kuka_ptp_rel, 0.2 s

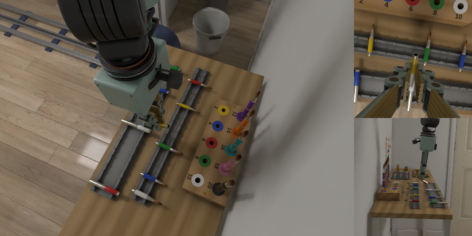R joints -33 46 100 8 30 117, 707 461 910, 2 9 -100, 100 -1 2, 9. Torso joints 164. Camera 882 595 1427, -36 -15 -92, -37 93 -1

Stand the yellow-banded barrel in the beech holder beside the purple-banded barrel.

PTP_REL {A1 0.08, A2 -1.52, A3 4.01, A4 13.90, A5 -3.86, A6 -12.60}
GRIP(0.2)
